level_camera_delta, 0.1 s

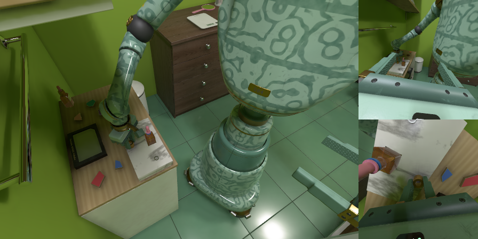R -204 621 388, 1 100 0, -34 0 -94, 25. L 246 295 151, -61 7 79, 79 12 60, 110. Base. Camera 676, -1 77 63, 100 1 0

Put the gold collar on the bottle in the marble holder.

R503482501500495500475 L500500500
